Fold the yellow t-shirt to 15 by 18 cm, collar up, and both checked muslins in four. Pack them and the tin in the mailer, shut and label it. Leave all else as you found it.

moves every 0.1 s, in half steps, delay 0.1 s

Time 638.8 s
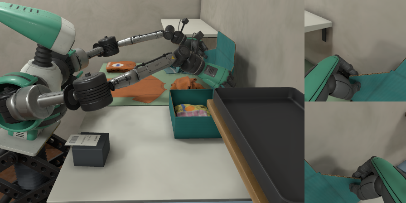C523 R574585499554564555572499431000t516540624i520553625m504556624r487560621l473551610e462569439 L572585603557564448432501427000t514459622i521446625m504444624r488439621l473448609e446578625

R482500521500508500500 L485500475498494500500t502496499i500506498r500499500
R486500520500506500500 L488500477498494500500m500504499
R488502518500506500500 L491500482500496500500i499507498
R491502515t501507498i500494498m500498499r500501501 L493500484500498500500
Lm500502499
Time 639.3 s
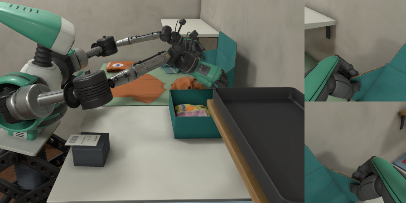C523 R570585503557563552568499426000t517539623i521553625m504553623r488560621l473551610e462568440 L568585599560564451436501423000t516460623i521446626m504446624r488439621l473448609e444577626

L502502492500500500500
hold
Rt500507498i499493498m500499500r500499500 L501500494
hold
hold
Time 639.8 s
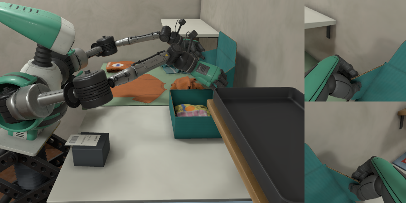C523 R570585503558563552567499426000t517539624i521554626m504553623r487561622l473551610e462568440 L568585598560563451437501423000t516460623i521446626m504446624r488439621l473448609e444577626

R497502507500502500500 L500502492500498500500
R493502513500504500500t499507498i499492497r500499500 L496502487
R490502519500506500500 L492502480500496500500t500495498i500508497m500501500
R490504522500506500500 L492502476500494500500
R489504526500508500500i500494498r500499500 L493502472500492500500
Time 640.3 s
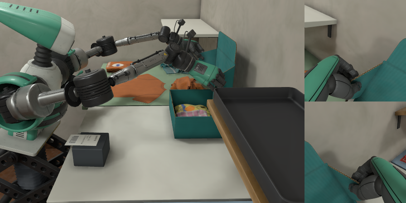C523 R568585505560563550565499424000t516539624i520553626m504553623r488559622l473551610e462567441 L566585596562563453439501421000t516461623i521446626m504447624r488439621l473448609e444577627

R490504529500508500500t499508497i500493497m500501501 L495502471500492500500i499506497
R495504527500508500500 L497502471500492500500
R497504528500506500500 L500502469500494500500
R496504530500506500500r500499500 L500504469500494500500
R496506530500506500500e501494529 L497504471500492498500t498494498i500508498
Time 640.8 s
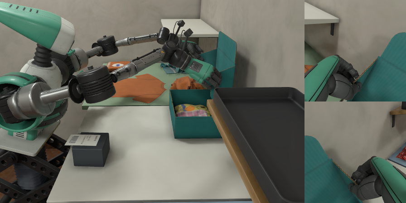C523 R566585510564563545559499419001t517539624i521556626m504553624r488559622l473551610e463567447 L565585590565563458445501416001t517462623i520444625m504447624r488439621l473448609e445577625

R491508525500506498500 L494508477501494496500
R486512518501504494500 L489510482499498494500
R483516513501500494500t496507498r500499500 L485514485499500494500
R482518509501496494500 L484516489499502496500
R482518509501496496500 L484518489501504496500t496495498
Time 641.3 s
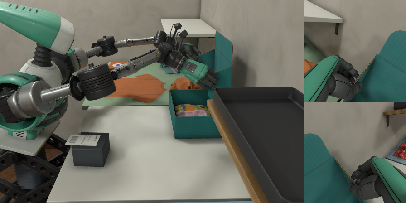C523 R563586513569560541553497415002t518538624i521558627m504553624r488557622l473551610e463566450 L562587588571560463451504413003t517462623i521442627m504447624r488439621l473448609e445578626

R484518507500496498500 L487516491501506496500
R490516508500496498500 L492514490
R495514507 L495512493498504500500
L500512492
R500510508
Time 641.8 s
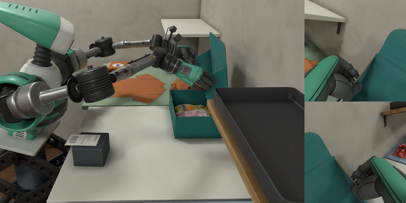C523 R560588513571557541553495416003t516538624i521558627m504553624r488557622l473551610e463566446 L558588588573557463451505413004t516463623i521442627m504447624r488439621l473448609e441579629

hold
hold
R497510507500496500500 L500510492500504500500
R491512506500496498500 L491512492500502498500
R482516507501498496500 L485516493501502496500
R478518506501498496500e498498489 L481518494499502496500
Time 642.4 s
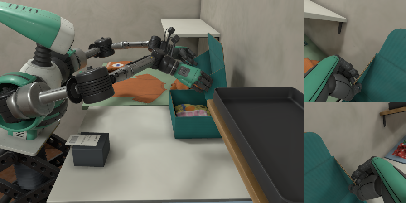C523 R558589513572556541553494415003t516538624i521558627m504553624r488557622l473551610e463566445 L557589587574556463452506413004t515463623i521442627m504447624r488439621l473448609e440580630

R477522504501498496500e496498487 L479520494499502496500e481502513
R477522504501498494500 L478522496499502494500
R477524504501498494500 L481522494499502494500
R479526502499498494500e503520486 L480526496499502494500t501494499i499512496
R481528502499498494500e505528487 L480526496501500494500
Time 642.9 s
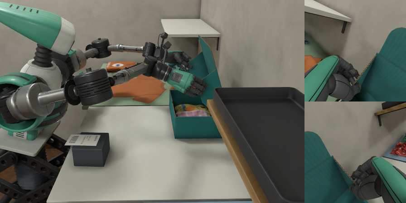C523 R552593513576551540551491415003t514538624i521558627m504553624r488557622l473551610e462567442 L551593587578551464453509412004t514463623i521441627m504447624r488439621l473448609e435582633

R481528502501500494500e504526489 L482528497501500494500
R483530503501500494500e505528493 L485528495499502494500
R485530503501500494500e504528491 L484528497499502494500
R485530501501500494500e504530491 L486528497500500492500
R485530501499498494500e504534491 L487530495499500494500
